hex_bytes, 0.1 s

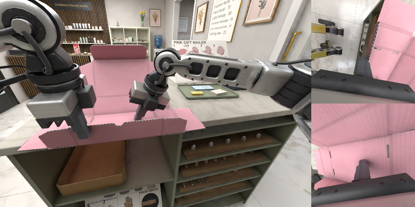R -60 225 339, -44 89 14, 88 39 27, 0. L -168 185 215, -3 99 13, -19 -13 97, 0. Base. Head -12 27. Camera 1122, 0 45 89, 100 0 0

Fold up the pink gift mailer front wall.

800800800800800800FF280086E82288A803805FF6800800800800800
